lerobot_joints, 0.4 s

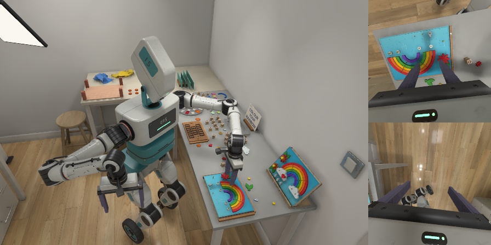R joints 142 83 -113 113 107 -114 72, 330 -420 233, 0 0 -100, -64 -77 0, 128. L joints 93 24 -91 80 -86 90 -72, 524 106 86, 0 -1 -100, -78 62 -1, 64. Torso joints 301. Base. Camera 859 -707 1064, -51 63 -59, 77 64 2
{"right_j1.pos": 142.5, "right_j2.pos": 83.2, "right_j3.pos": -113.5, "right_j4.pos": 112.5, "right_j5.pos": 107.4, "right_j6.pos": -114.1, "right_j7.pos": 71.9, "right_grip.pos": 100, "left_j1.pos": 93.4, "left_j2.pos": 23.6, "left_j3.pos": -91.5, "left_j4.pos": 79.9, "left_j5.pos": -86.5, "left_j6.pos": 89.9, "left_j7.pos": -72.4, "left_grip.pos": 50, "t1.pos": 300.7, "forward.pos": 0.0, "left.pos": 0.0, "turn_left.pos": 0.0}

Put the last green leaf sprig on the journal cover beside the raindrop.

{"right_j1.pos": 142.5, "right_j2.pos": 83.2, "right_j3.pos": -113.5, "right_j4.pos": 112.5, "right_j5.pos": 107.4, "right_j6.pos": -114.1, "right_j7.pos": 71.8, "right_grip.pos": 100, "left_j1.pos": 92.7, "left_j2.pos": 22.5, "left_j3.pos": -91.7, "left_j4.pos": 61.2, "left_j5.pos": -87.4, "left_j6.pos": 90.4, "left_j7.pos": -91.0, "left_grip.pos": 50, "t1.pos": 300.7, "forward.pos": 0.0, "left.pos": 0.0, "turn_left.pos": 0.0}
